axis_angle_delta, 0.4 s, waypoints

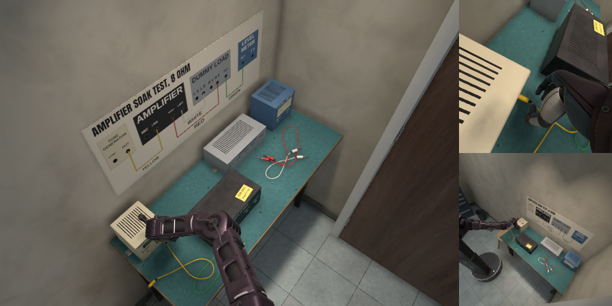R 453 -514 91, 39 16 -91, -54 -75 -37, 12, tips 14 22 90, 14 57 92, 5 37 62, -8 34 54, -18 33 50. Base. Camera 102 -61 1234, 12 -61 -78, -99 -17 -2

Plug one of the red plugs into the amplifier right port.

position: -0.2 0.1 0.6; rotation: 0.84 0.52 0.15 0.3; gripper: 1.3; thumb: 0.0 0.0 0.0; index: 0.0 0.0 0.0; middle: 0.0 -0.1 -0.1; ring: 0.0 0.0 0.2; little: 0.0 0.0 0.0
